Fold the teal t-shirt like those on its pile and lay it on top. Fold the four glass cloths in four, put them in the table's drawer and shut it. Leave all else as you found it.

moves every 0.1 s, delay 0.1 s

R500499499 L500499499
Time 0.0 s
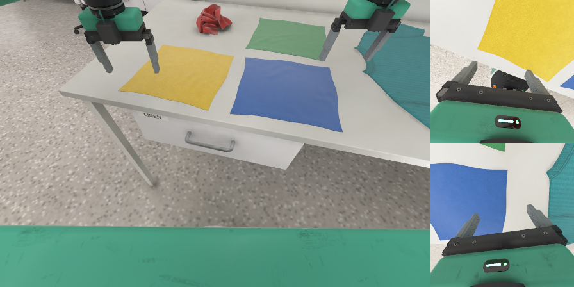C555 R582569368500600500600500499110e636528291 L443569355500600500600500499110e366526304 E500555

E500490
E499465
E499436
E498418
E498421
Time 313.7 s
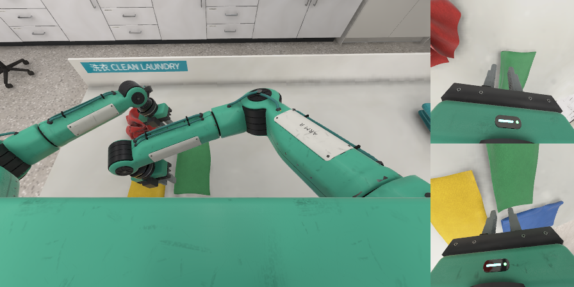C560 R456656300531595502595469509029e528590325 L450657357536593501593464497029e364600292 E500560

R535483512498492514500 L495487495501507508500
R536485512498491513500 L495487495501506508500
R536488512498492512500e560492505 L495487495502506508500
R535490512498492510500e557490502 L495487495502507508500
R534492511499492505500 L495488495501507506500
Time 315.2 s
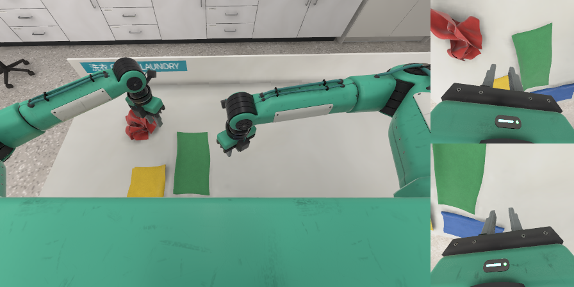C561 R512641322500600500584500554029e605573323 L440638350504600500590497457029e361588297 E500560

R520499508500496499500 L498495497500504502500
R510500504
L499499499
R500499499500500500500
hold
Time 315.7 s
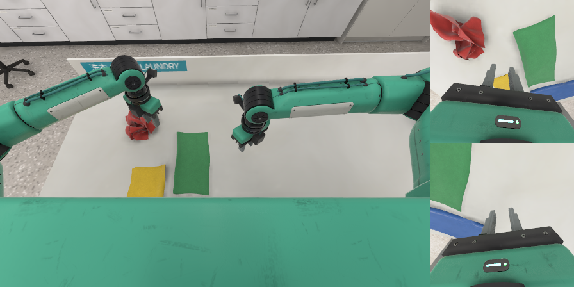C561 R521641326500600500581500559029e613571319 L438636349500600500588500452029e360587298 E500560

hold
B500507500
B500518500
B499531500
B499542501
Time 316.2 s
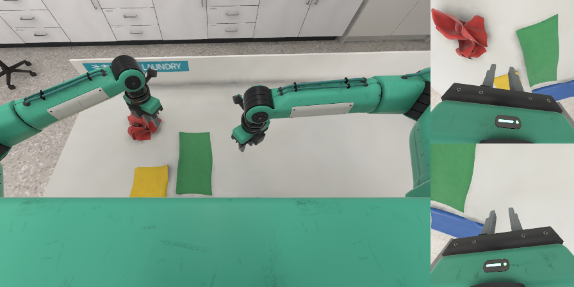C561 R521641326499600500581500559029e613571319 L437636349500600500588500452029e360587298 E500560

B499551501
B499557501
B499561501
B499561500
B498559500
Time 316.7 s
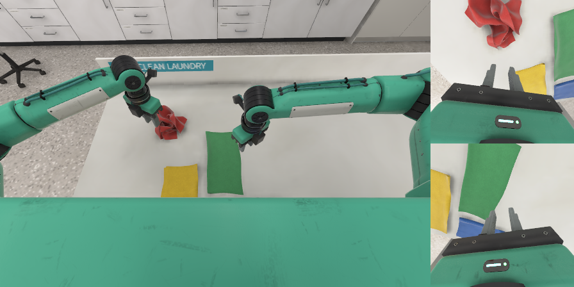C561 R521641326500600500581500559029e617571319 L438636349500600500588500452029e364587298 E500560

B498554501
B499545501
B499536501
B499524501
B500511500
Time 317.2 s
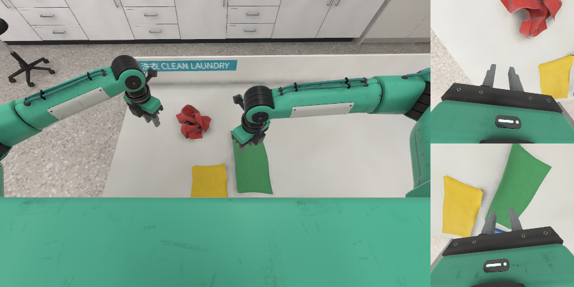C561 R522641326500600500581500559029e615571319 L439636349501600500588499452029e362587298 E500560

hold
hold
hold
hold
R496499499502501500500 L499500504500504500500
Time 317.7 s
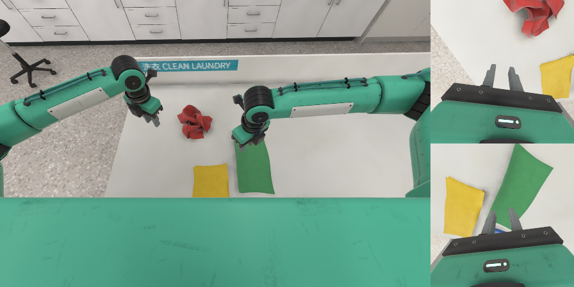C561 R521641326500600500581500559029e613571319 L438636349500600500588500452029e360587298 E500560

R495500500503502501500 L500500511500508500500
R493501501504503501500 L502501516500512500500
R489501501505504501497 L502503519500515500500
R486502501506504502500 L502504520500516500500
R485503502506504502500 L502504520501516500500
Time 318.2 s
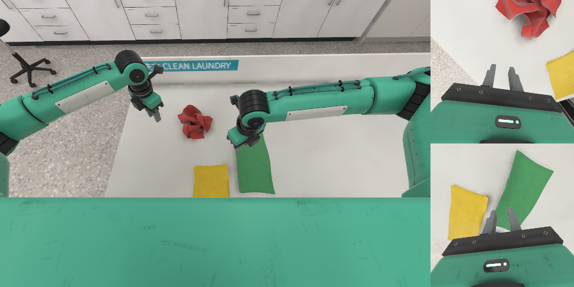C561 R518642327499600506583498555027e610572320 L438637356500600499578499437029e363586301 E500560

R484503502506504501500 L503505519501516500500
R482504502506504501497 L503506519501516500500
R481504502506504502500 L503506518500516500500
R480504503506504502500 L504506517500516500497
R480505503506504501500e478506509 L505507516501516500500
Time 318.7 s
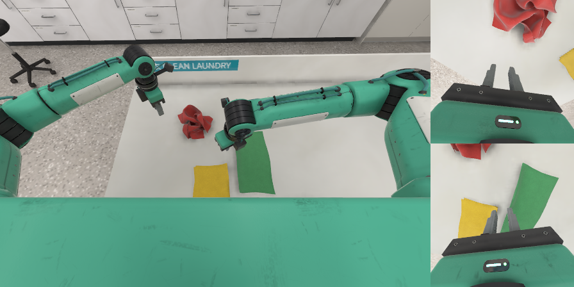C561 R507644329497598519588494547023e602576324 L440641368501600499552499415029e369587307 E500560

R478505503507504502500 L505507515501516500500
R475504505509505504500 L505508515501516500500
R473505508511507505500 L507509515501516500500
R470506511512508506500 L510510515500515500500
R467507512513508506500e469515504 L511511515500515500500
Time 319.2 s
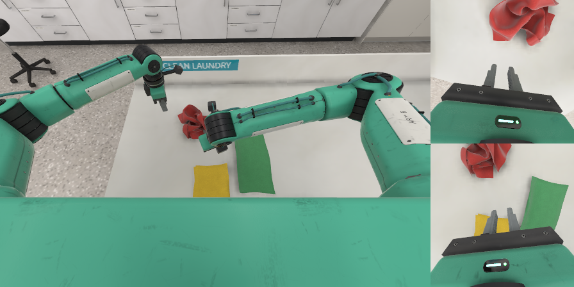C561 R495647332494594533592493538023e589582328 L443645377501600500526500403026e375587312 E500560

R465507514513508506500e466516503 L512513514500516500500
R465508516513508507500e466516501 L512514512501516500500
R467510518513508507500e468516500 L511514509501516500500
R470511518513507506500 L509514507501515500500
R475514518509505504500 L507515504500511501500
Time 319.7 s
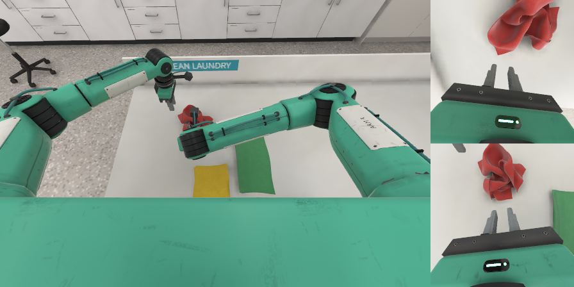C561 R476652340491583555598497521023e571591329 L449653384501600500496500400026e384589317 E500560

R480517518505503503500 L505515501500506501500
R487517515503501502500 L504513499
R493514511 L502509498501501500500
R497506505 L501504499e502499501
R500501501500500500500 L501500499
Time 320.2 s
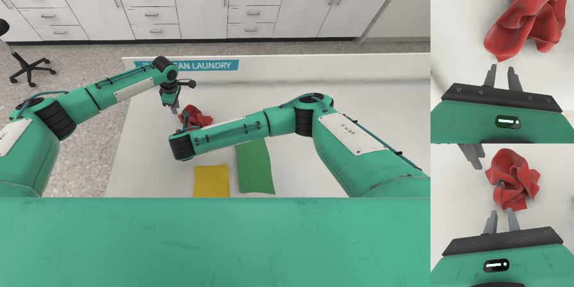C561 R465661349490577564599500516023e561598327 L451661385500600500484500401026e388592317 E500560

hold
hold
R500501499500500500497 L501502500500501500500
R499502499 L503506500500503500500
R498504500e497500500 L504510500500505500500
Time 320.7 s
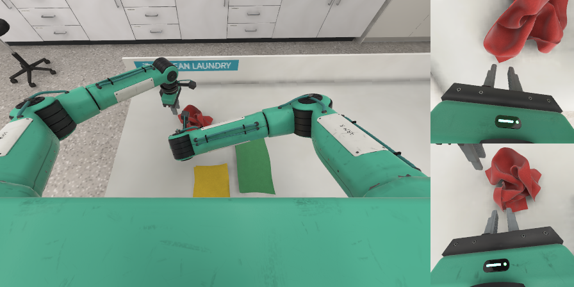C561 R465662350490577563599500516021e561598327 L451663386500600500483500401026e388592318 E500560

R497506502500500501500e496500500 L505511500500506500497
R497507503 L505511500500505500500
R498508504 L504510499500503500500
R499509506 L504509499
R500509507 L504508499
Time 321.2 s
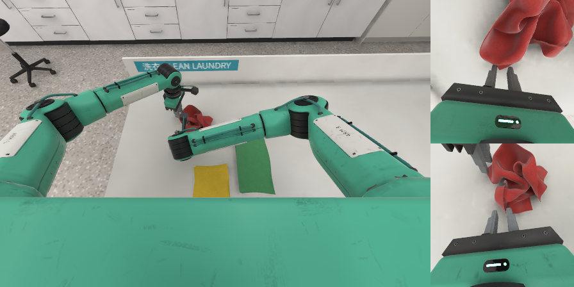C561 R463666352490577563599500516020e559599326 L453669386500600500475500403023e392595318 E500560

R500507507 L503505499
R501505505 L502502499
R501502502
L501499499
hold
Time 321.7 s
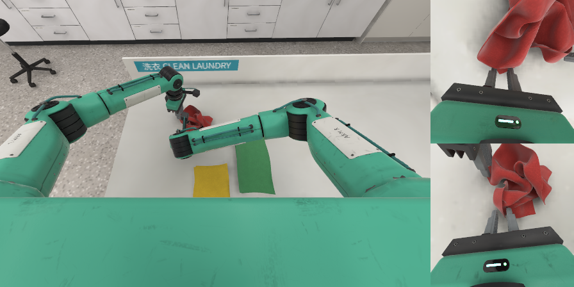C561 R463669355490577563599500516020e558601325 L454672386500600500475500403023e393596318 E500560

hold
R501500499500500500492
hold
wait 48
R501499499500500500495
hold
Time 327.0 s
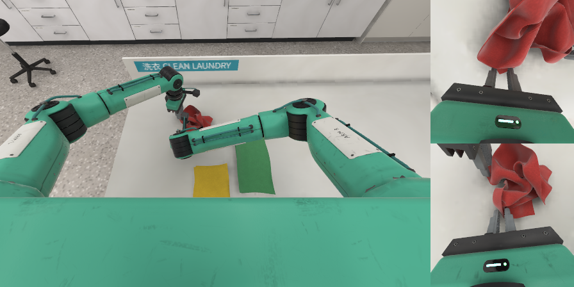C561 R463670355490577563599500516012e558601325 L454672386500600500475500403023e393596318 E500560

hold
hold
R501499499500500500495
hold
hold
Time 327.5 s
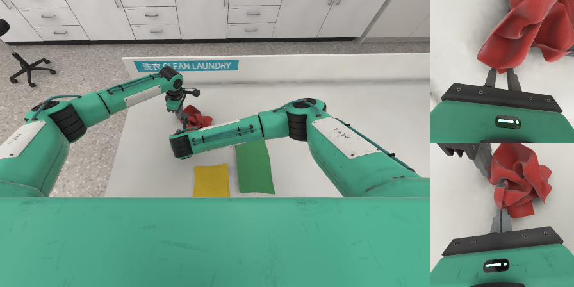C561 R463670355490577563599500516002e558601325 L454672386500600500475500403023e393596318 E500560

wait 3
L501500499
L501501499
L500502499
L500502499
L501502499
L501502498
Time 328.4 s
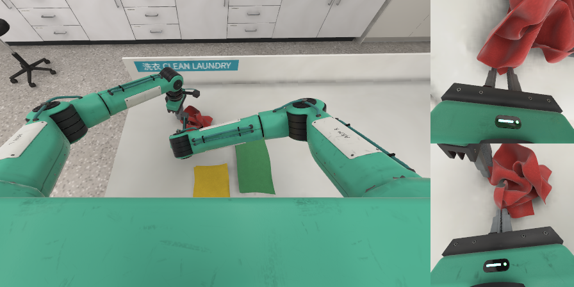C561 R463670355490577563599500516002e558601325 L454673386500600500475500403023e393596318 E500560

hold
hold
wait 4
L501502499500500500497
hold
hold
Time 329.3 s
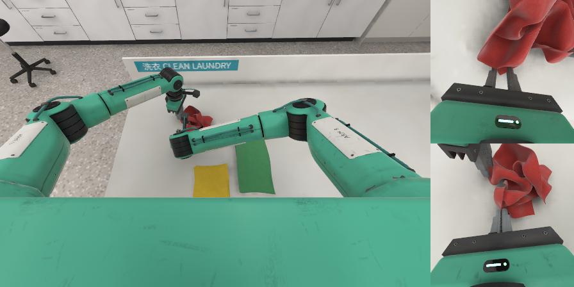C561 R463670355490577563599500516002e558601326 L454673387500600500475500403021e394597318 E500560

hold
L501502498500500500497
hold
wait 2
L501502498499500501496
hold
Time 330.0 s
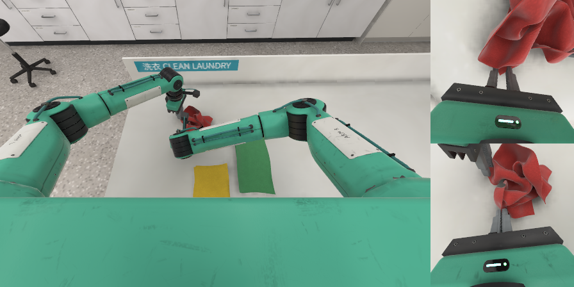C561 R463670355490577563599500516002e558601326 L454673387501600500475500403018e394597318 E500560

L500503498500500500500
L500502498
L500502498500500500497
hold
hold
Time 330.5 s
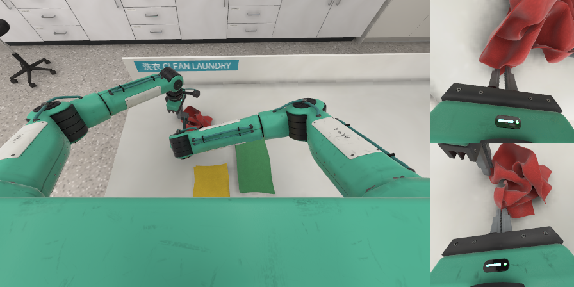C561 R463670355490577563599500516002e558601326 L454673387500600500475500403012e394597319 E500560

hold
L501502498500500500497
hold
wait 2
L500503498500500500497
hold
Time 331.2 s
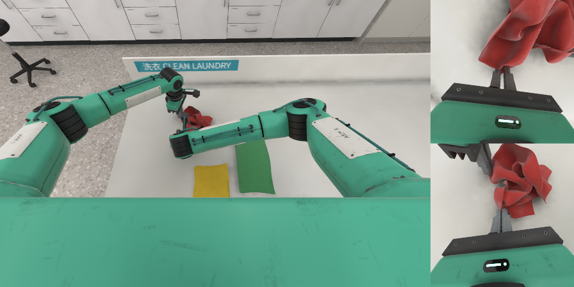C561 R463670355490577563599500516002e558601325 L454673387501600500475500403008e394597318 E500560

L500502498499500501507
hold
L501502498500500500497
hold
L500502498500500500507
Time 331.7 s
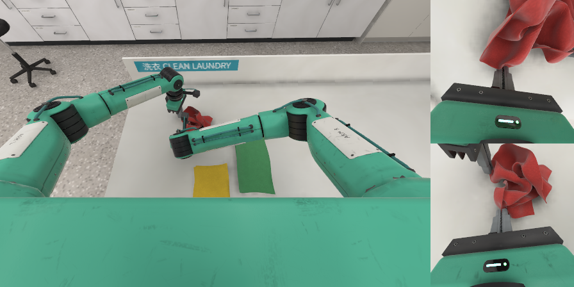C561 R463670355490577563599500516002e558601325 L454673387500600500475500403000e394597319 E500560

hold
hold
hold
L501503499500500500495
hold
L500502498
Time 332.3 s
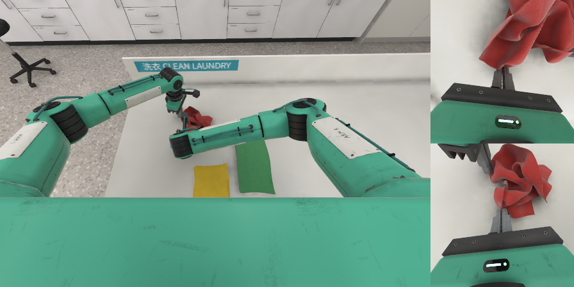C560 R463670355490577563599500516002e558601326 L454673387501600500475500403001e394597319 E500560

R500499500
hold
hold
R501499499
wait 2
L499502499
L496502501500501501500
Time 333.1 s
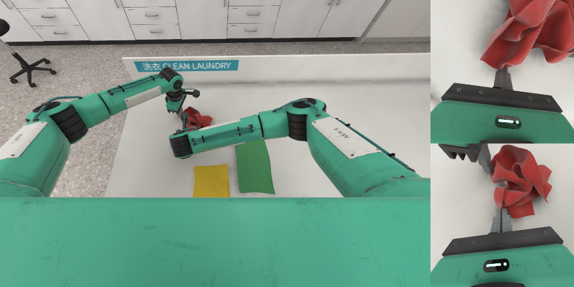C561 R463670355490577563599500516002e558601326 L454673387501600500475500403000e393597318 E500560

L493502503500502501500
L490502504499502500500
L488502505500502500500
L488502506500503501500
L488502506500503501500
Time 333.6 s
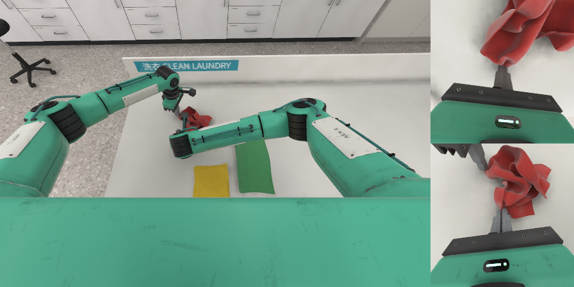C560 R463670355490577563599500516002e558601326 L450673389500600500471500404000e393596318 E500560

L488501506500502500500
L488502506500502500500
L489501506500503501500
L489501505500503501500
L489501506500503500500
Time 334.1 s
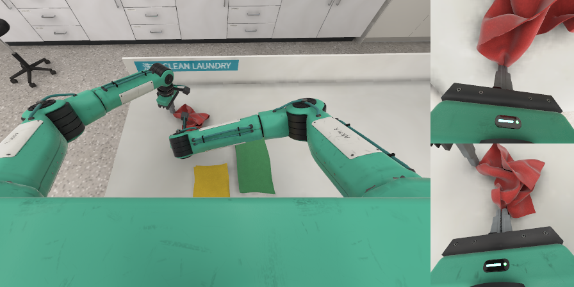C560 R463670355490577563599500516002e558601326 L444673393500600499467499406000e392595319 E500560

L488501506500502500500
L488501506500502501500
L489501506500503501500
L489501506500503500500
L490501505500502500500
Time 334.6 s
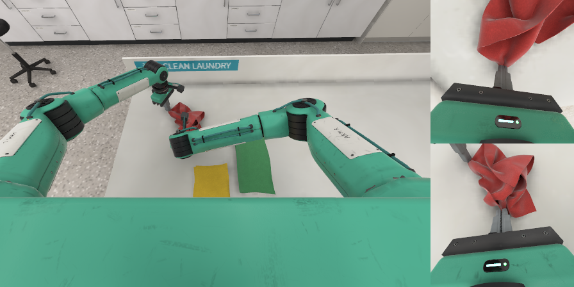C561 R463670355490577563599500516002e558601325 L438673397499600499462499408000e392594319 E500560

L493501503
L496501501501501500500
hold
hold
hold
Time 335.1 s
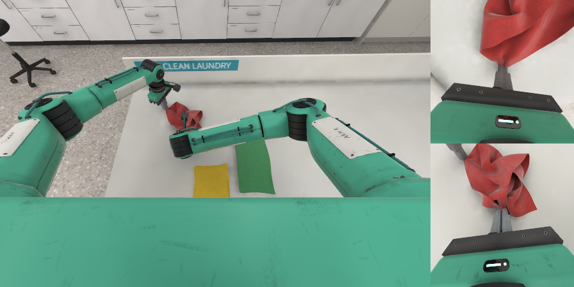C561 R463670355490577563599500516002e558601325 L434673399500600500459500409000e391594319 E500560

hold
R497498496497500500500
R493497492493501500500
R489497488489502499500e488497501
R486497486487502499500e485497501
R485497486486502499500e484499500
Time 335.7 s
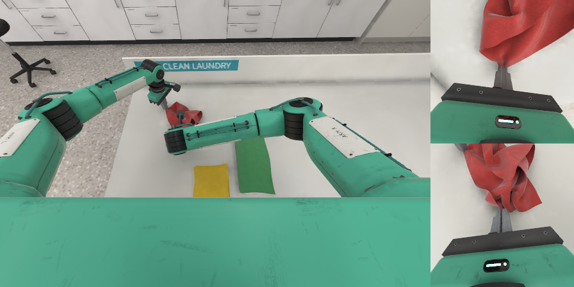C561 R459669351492584553599501514002e555600326 L434673399500600500459500409000e391594319 E500560

R485498486486502499500
R484498487486502499500
R483500488487502499500
R483501489488503499500
R483500490488503499500
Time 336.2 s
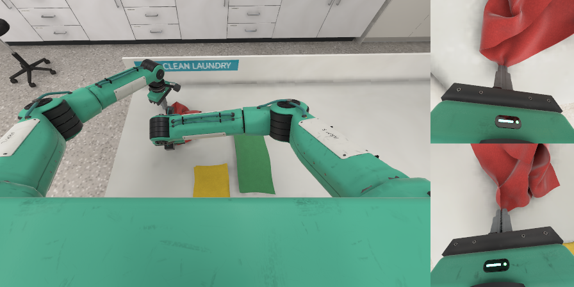C561 R449668344496595530600502509002e545601325 L434673399500600500459500409000e391594319 E500560

R483500490489502499500
R483502490489502499500
R482502491489503499500
R482502492489503500500
R486502494491502500500e479498494
